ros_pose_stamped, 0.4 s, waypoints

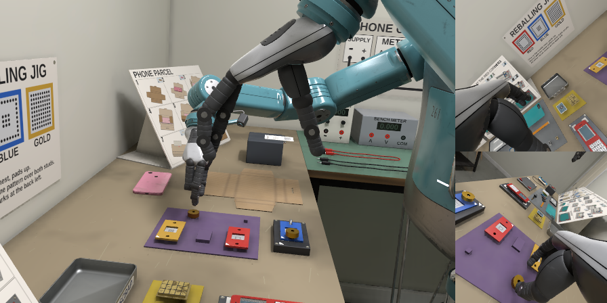R 573 -76 56, -1 0 -100, 15 99 0, 20, tips 15 22 124, 16 72 125, 6 43 74. L 476 282 260, -8 0 -100, -100 0 8, 96, tips 15 12 123, 21 -106 124, 4 -106 125. Base. Camera 511 730 374, 1 -96 -26, -100 -3 7
right_pose: {position: {x: 0.5728, y: -0.0763, z: 0.0559}, orientation: {x: -0.075, y: -0.997, z: -0.002, w: 0.005}}
right_gripper: {position: 0.0202}
right_thumb: {thumb_x: 0.0150, thumb_y: 0.0223, thumb_z: 0.1240}
right_index: {index_x: 0.0157, index_y: 0.0716, index_z: 0.1253}
right_middle: {middle_x: 0.0058, middle_y: 0.0434, middle_z: 0.0742}
left_pose: {position: {x: 0.4757, y: 0.2816, z: 0.2604}, orientation: {x: 0.707, y: -0.706, z: -0.029, w: 0.027}}
left_gripper: {position: 0.0960}
left_thumb: {thumb_x: 0.0152, thumb_y: 0.0120, thumb_z: 0.1231}
left_index: {index_x: 0.0212, index_y: -0.1057, index_z: 0.1242}
left_middle: {middle_x: 0.0041, middle_y: -0.1062, middle_z: 0.1253}
base: {forward: 0.0000, left: 0.0000, turn_left: 0.000}

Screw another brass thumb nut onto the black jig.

right_pose: {position: {x: 0.5807, y: -0.0794, z: 0.0395}, orientation: {x: -0.086, y: -0.996, z: 0.002, w: 0.000}}
right_gripper: {position: 0.0204}
right_thumb: {thumb_x: 0.0151, thumb_y: 0.0224, thumb_z: 0.1242}
right_index: {index_x: 0.0156, index_y: 0.0717, index_z: 0.1254}
right_middle: {middle_x: 0.0058, middle_y: 0.0434, middle_z: 0.0743}
left_pose: {position: {x: 0.4757, y: 0.2817, z: 0.2603}, orientation: {x: 0.707, y: -0.706, z: -0.029, w: 0.028}}
